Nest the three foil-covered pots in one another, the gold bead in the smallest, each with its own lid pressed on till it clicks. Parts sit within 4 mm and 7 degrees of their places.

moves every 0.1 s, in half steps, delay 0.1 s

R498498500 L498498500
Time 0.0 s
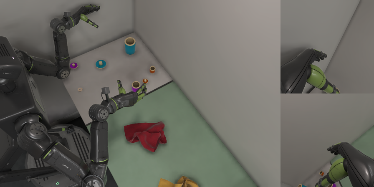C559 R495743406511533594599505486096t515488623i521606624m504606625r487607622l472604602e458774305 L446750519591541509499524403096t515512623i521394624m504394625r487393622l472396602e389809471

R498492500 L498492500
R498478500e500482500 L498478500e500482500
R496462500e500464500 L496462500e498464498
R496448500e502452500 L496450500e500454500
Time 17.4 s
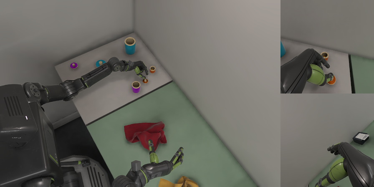C559 R527727327522533592597505475096t515488623i521606624m504606625r487607622l472604602e479758231 L513819467559574467451500413007t515469625i516437626m506457574r490460566l478460559e408795424

L495520486
L498518496
L498514500
L498510500
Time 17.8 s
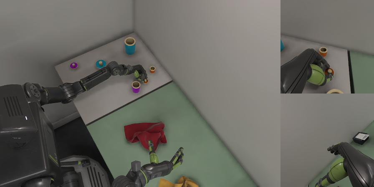C559 R528727327522533592597505475096t515488623i521606624m504606625r487607622l472604602e479758231 L513823466558574467451499413007t515469625i516437626m506457574r490460566l478460559e407796423

L498504498
hold
hold
hold
hold
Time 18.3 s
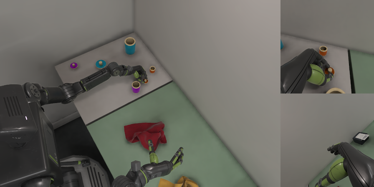C559 R528727327522533592597505475096t515488623i521606624m504606625r487607622l472604602e479758231 L513824466559574467451500413007t515469625i516437626m506457574r490460566l478460559e407797422

Lt500494500i500506500
hold
L498496500t499499500
Lt500493497i501507497m500500499
Lt501487496i502511496m500500497r500500497l501500498
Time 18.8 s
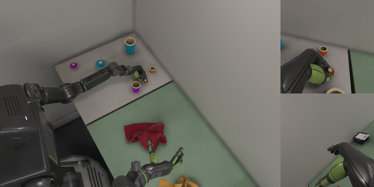C559 R528727327522533592597505475096t515488623i521606624m504606625r487607622l472604602e479758231 L513823466558574467451499413005t514469625i516441626m506457574r490460566l478460559e407796422

Lt501489497i501508497
Lt502491498i501506498m500500497r500500497l501500497
Lm500500497r500500497
L498498500m500500497l500500498
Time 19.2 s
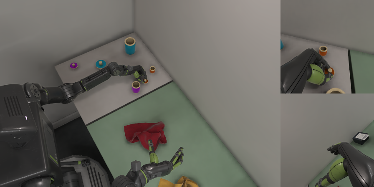C559 R528727327522533592597505475096t515488623i521606624m504606625r487607622l472604602e479758231 L513823466558574467451499413004t513468625i516441625m506456570r491460562l479460556e407796422

Lm500500497r499500497l500500498
hold
Lm500500497r500499498l500499498
hold
L498490502
L500480504
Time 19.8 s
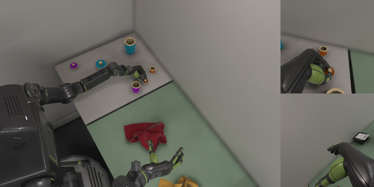C559 R528727327522533592597505475096t515488623i521606624m504606625r487607622l472604602e479758231 L513823466558574467451499413004t513468625i516441625m506456566r490459559l479459553e407796423

L501472508500494498500
L503470516500482498500
L502474520500472500500
L502476522500468500500
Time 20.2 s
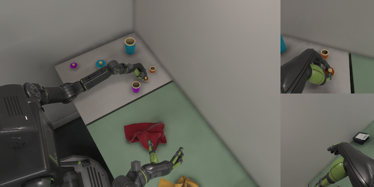C559 R528727327522533592597505475096t515488623i521606624m504606625r487607622l472604602e479758231 L514818469562574472459500409004t513468625i516441625m506456566r490459559l479459553e409796421

L502478522500466500500t502491497i501507498m500499499r499499499
L504476524502466500500i501506498
L504478524502468500500t502490497i501508498l500499499
L504482522500470500500i501507498
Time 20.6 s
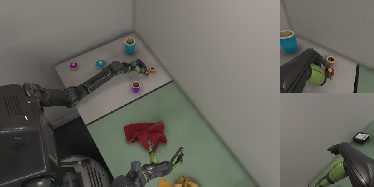C559 R528727327522533592597505475096t515488623i521606624m504606625r487607622l472604602e479758231 L515814475567574489483500401005t514468625i516441625m506455565r490458558l478459553e416797416

L503486516500476500500t502491498
hold
hold
L498498500l501501501
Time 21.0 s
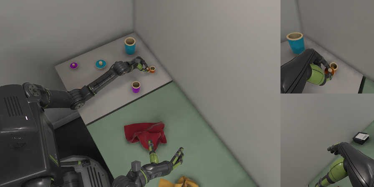C559 R528727327522533592597505475096t515488623i521606624m504606625r487607622l472604602e479758231 L516812478567574498497500400005t513468625i516441626m506455565r490458558l478458552e420796414

hold
L506498504
L515500513
L524500522
L530498527
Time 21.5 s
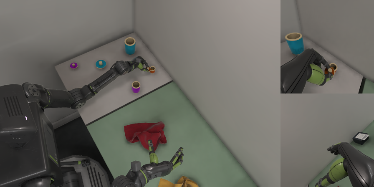C559 R528727327522533592597505475096t515488623i521606624m504606625r487607622l472604602e479758231 L519812481567574498497500400005t513468625i516441626m506455565r490458558l479459553e423793415

L528502524
L519508516
L509510509
L502508502
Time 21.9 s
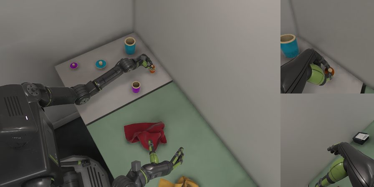C559 R528727327522533592597505475096t515488623i521606624m504606625r487607622l472604602e479758231 L524814485567574498497500400005t513468625i516441626m506455565r490458558l479459553e427788418

L498506500
L498508500
L498508500
L498508498
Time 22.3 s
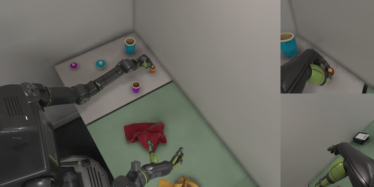C559 R528727327522533592597505475096t515488623i521606624m504606625r487607622l472604602e479758231 L524816485567574498497500400005t513468625i516441626m506455565r490458558l479459553e428788418

L498506498
L498502500
hold
hold
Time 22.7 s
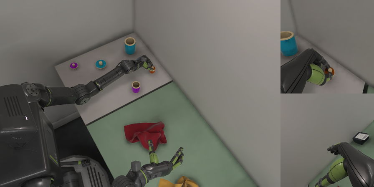C559 R527727327522533592597505475096t515488623i521606624m504606625r487607622l472604602e479758231 L524817485567574498497500400005t514468625i516441626m506455565r490458558l479459553e428788417

L498504500t501488497i501509497l500499499
L496508500t501487496i501511496m500500499r500499499
L496514500t502485496i502512496r500499498l500499499
L496518500t502484495i502513495m500500498l500500499
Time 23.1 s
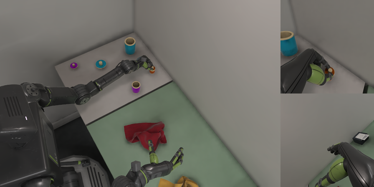C559 R528727327522533592597505475096t515488623i521606624m504606625r487607622l472604602e479758231 L524817485568573498497501400005t514468625i516441625m506455564r490457557l478458552e427789417

Lt502483494i502513495
hold
L498508500
L498500500
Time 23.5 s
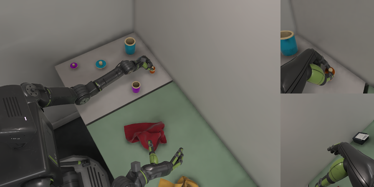C559 R527727327522533592597505475096t515488623i521606624m504606625r487607622l472604602e479758231 L524818485568573498497501400005t516468625i517442625m506455563r490457556l478458551e427789417

L498490500
L498480500
L498468500t502485495i501511496
L498462500t502490497i500507498
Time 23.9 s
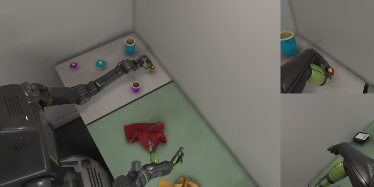C559 R528727327522533592597505475096t515488623i521606624m504606625r487607622l472604602e479758231 L524815485567574498497500400004t513468625i517442625m506455563r490457556l478458551e428788417

L498460500t503491498i500505499m500500501
L498464500r500500501l501500501
L498480500t503492498i501507498m500500502
L498492500
